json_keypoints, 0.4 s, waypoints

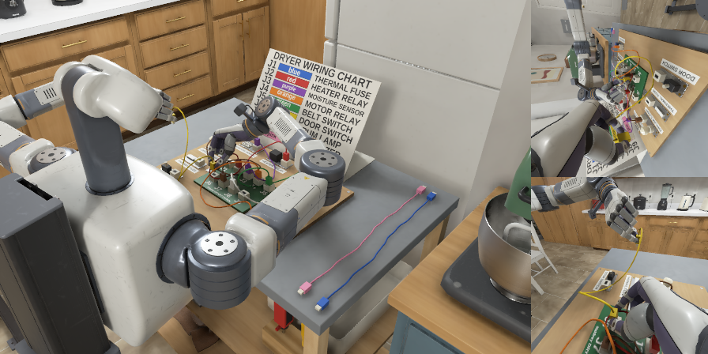R 483 180 73, -59 9 -80, 15 99 1, 4, tips 15 33 124, 17 58 126, 6 45 63, -10 43 56, -22 42 51. L 506 369 154, 76 -10 -64, 14 99 0, 4, tips 16 -34 124, 16 -61 126, 7 -45 65, -10 -43 58, -21 -41 53. Base. Camera -304 -610 789, 65 50 -57, 60 -80 -2
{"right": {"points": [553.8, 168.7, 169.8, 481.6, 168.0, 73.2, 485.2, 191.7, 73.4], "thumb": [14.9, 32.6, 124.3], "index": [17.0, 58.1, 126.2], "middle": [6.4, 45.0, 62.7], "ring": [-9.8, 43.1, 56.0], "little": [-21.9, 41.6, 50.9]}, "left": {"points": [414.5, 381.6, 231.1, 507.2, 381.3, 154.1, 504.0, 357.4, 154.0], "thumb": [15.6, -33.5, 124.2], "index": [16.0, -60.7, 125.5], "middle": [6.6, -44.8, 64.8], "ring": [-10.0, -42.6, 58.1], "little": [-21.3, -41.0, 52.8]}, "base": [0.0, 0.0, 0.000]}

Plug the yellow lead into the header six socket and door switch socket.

{"right": {"points": [554.5, 166.4, 161.2, 481.7, 170.6, 65.4, 485.7, 190.2, 65.3], "thumb": [17.4, 45.8, 120.2], "index": [18.2, 44.1, 121.2], "middle": [6.4, 44.4, 62.9], "ring": [-10.0, 42.6, 55.9], "little": [-21.5, 41.6, 50.8]}, "left": {"points": [414.4, 381.5, 231.2, 506.9, 379.2, 154.1, 504.2, 359.4, 154.0], "thumb": [16.0, -38.2, 123.0], "index": [16.7, -55.1, 124.1], "middle": [6.6, -44.8, 64.5], "ring": [-10.1, -42.7, 57.5], "little": [-21.0, -41.0, 52.5]}, "base": [0.0, 0.2, 0.000]}
